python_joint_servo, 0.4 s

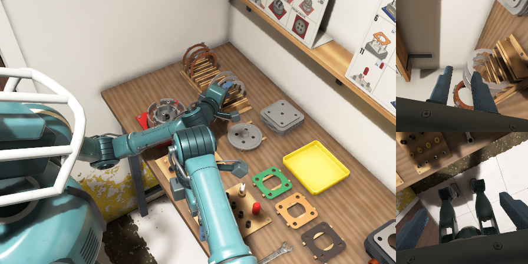R joints 112 25 -81 109 -65 100 -93, 349 -49 288, 0 0 -100, 0 -100 0, 110. L joints 26 22 -14 100 -34 -74 135, 600 401 151, 71 66 -25, -28 -6 -96, 30. Torso joints 401. Base. Camera 214 -482 1047, 21 63 -75, 95 -32 0
right.servo_j([1.952, 0.435, -1.420, 1.895, -1.138, 1.744, -1.616])
right.gripper.move(0.110)
left.servo_j([0.447, 0.388, -0.243, 1.746, -0.585, -1.285, 2.362])
left.gripper.move(0.030)
torso.move(0.401)
base.move(0.000, 0.000, 0.000)

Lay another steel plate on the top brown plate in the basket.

right.servo_j([1.951, 0.435, -1.420, 1.896, -1.138, 1.743, -1.616])
left.servo_j([0.492, 0.396, -0.228, 1.527, -0.590, -1.114, 2.434])
